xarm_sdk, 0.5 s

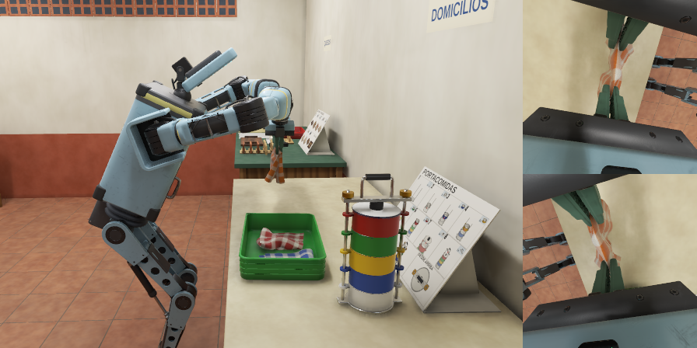R 485 -64 255, 1 21 -98, 100 -8 -1, 4. L 486 17 257, -1 -21 -98, -100 8 -1, 4. Base. Camera 269 -1658 580, 9 96 -25, 100 -9 0
right.set_servo_cartesian([484.7, -64.0, 255.3, -179.6, -12.0, 85.3])
right.set_gripper_position(29)
left.set_servo_cartesian([485.6, 17.3, 257.4, -179.6, -12.0, -94.9])
left.set_gripper_position(30)
base.move(0.0, 0.0, 0.0)

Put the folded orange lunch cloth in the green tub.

right.set_servo_cartesian([484.9, -64.2, 255.1, -179.6, -12.0, 85.3])
right.set_gripper_position(43)
left.set_servo_cartesian([485.9, 17.1, 257.2, -179.7, -12.0, -94.8])
left.set_gripper_position(0)
base.move(-2.3, -70.0, 0.0)
